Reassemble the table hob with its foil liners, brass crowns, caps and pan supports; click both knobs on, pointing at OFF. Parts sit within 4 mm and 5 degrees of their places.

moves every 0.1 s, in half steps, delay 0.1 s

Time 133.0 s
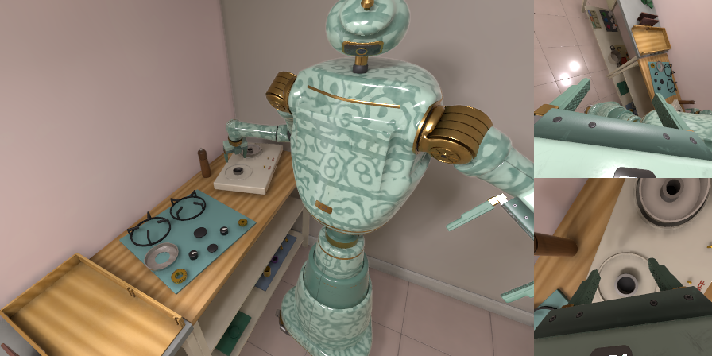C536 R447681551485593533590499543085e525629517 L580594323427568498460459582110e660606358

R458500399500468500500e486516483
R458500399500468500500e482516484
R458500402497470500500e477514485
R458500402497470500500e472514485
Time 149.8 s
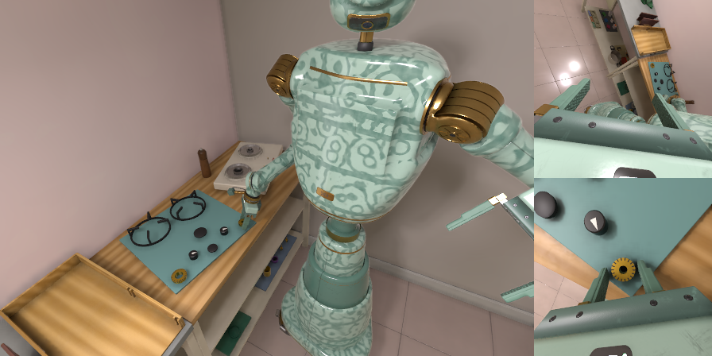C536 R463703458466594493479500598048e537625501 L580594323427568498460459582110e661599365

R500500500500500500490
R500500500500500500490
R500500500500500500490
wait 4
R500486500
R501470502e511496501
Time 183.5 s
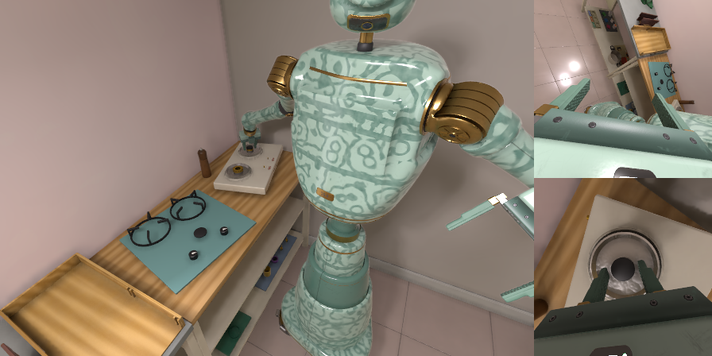C536 R463689595489593534594499534051e516604533 L580594323427568498460459582110e661599365

R503474487
R499464467e540494498
R492462444e543500493
R483476423497502500500e535506489
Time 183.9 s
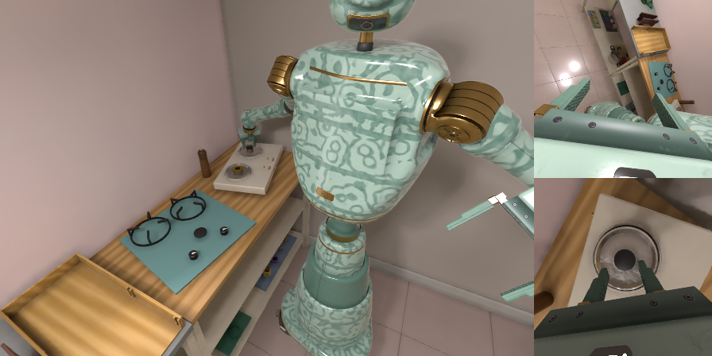C536 R463683590489593534594499534051e522603533 L580594323427568498460459582110e661599365

R475492407497502500515e523516484
R470500398e512522480
R469500396497502500500e505524478
R469502396e498528476
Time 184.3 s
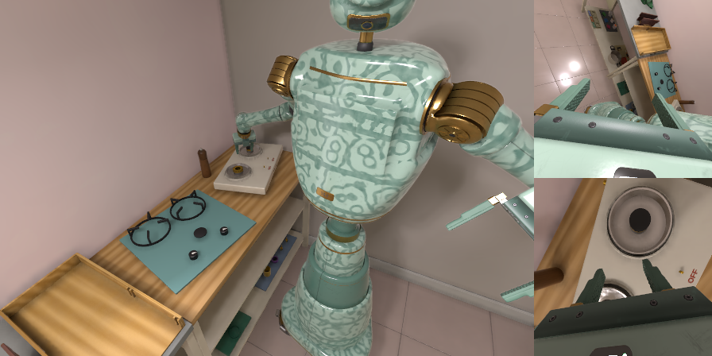C536 R457681569489594533595499533066e528605530 L579594323427568498460459582110e661599365

R470500398e492530475
R470500398496500498500e488532473
R470500398e481534471
R468500399e478536467
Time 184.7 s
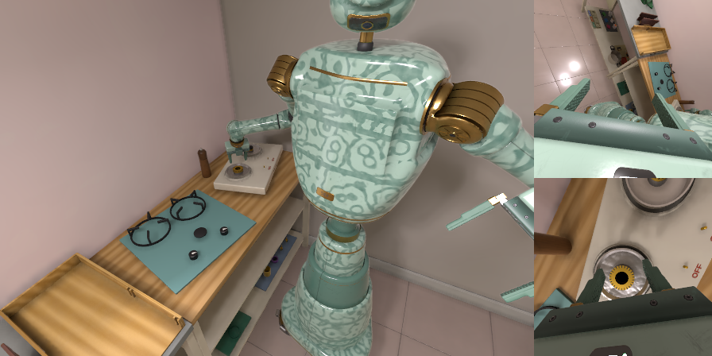C536 R451681547490594532595500532066e527612524 L580594323427568498460459582110e661599365

R468500399
R470500398497502500500
R471500399
R471500399
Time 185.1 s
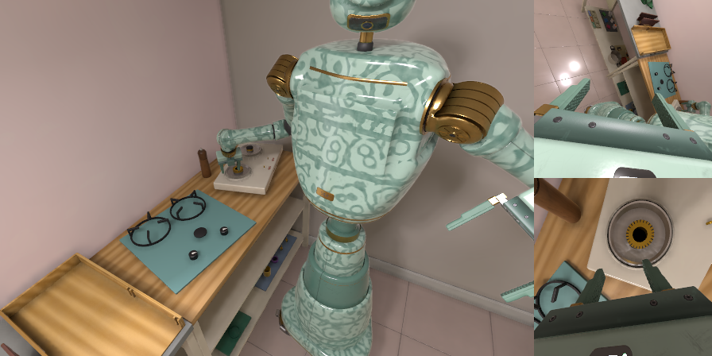C536 R444680524490595531595500531066e522620516 L580594323427568498460459582110e661599365

R471500399499500498500e463538443
R471500399497500497500e462536435
R470500398
R470500398497502500500
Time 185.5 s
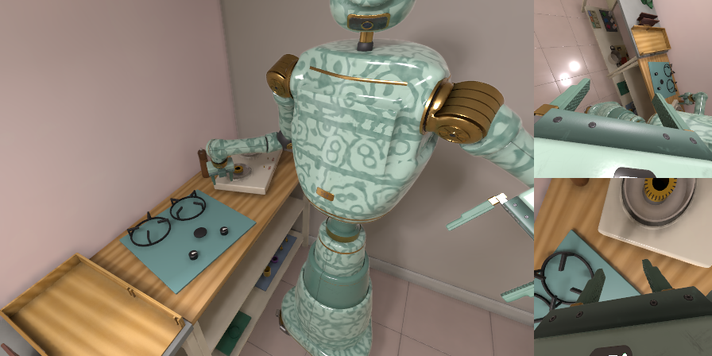C536 R437680502491595530595500531066e514628504 L580594323427568498460459582110e661599365

R471500399
R471498399497500500500
R470498401497500500500
R471500399
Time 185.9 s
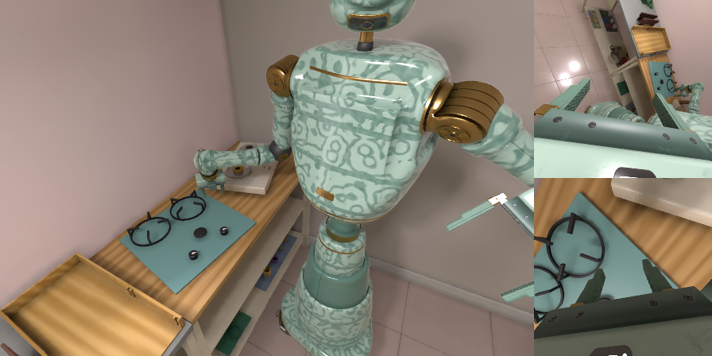C536 R431680480491595529595500530066e505633489 L580594323427568498460459582110e661599365

R471500399
R471506399497502500500
R472518404
R475538417
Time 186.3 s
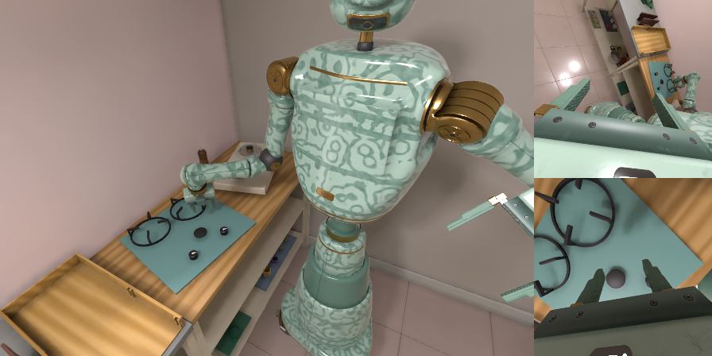C536 R425681460492596528596500529066e496634474 L580594323427568498460459582110e661599365

R479556431
R487562462
R492558491
R495544504
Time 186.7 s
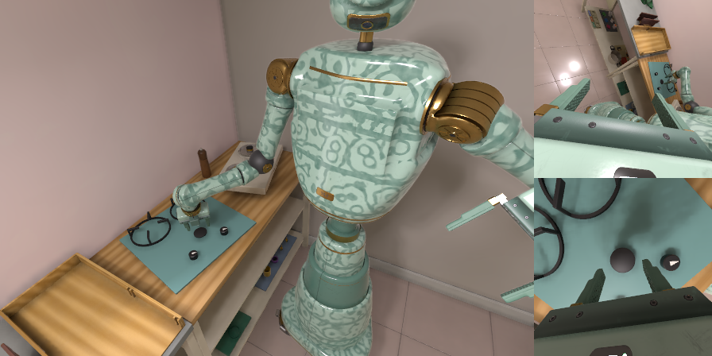C536 R420694445492596528596500529066e487631466 L579594322427568498460459582110e661599365

R498526507
R499512506
hold
hold
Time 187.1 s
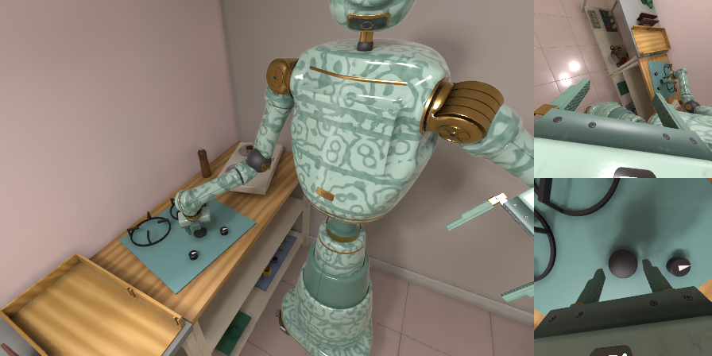C536 R420699446492596528596500529066e485630468 L580594323427568498460459582110e661599365

hold
hold
R500508503
R498518507
R498520507
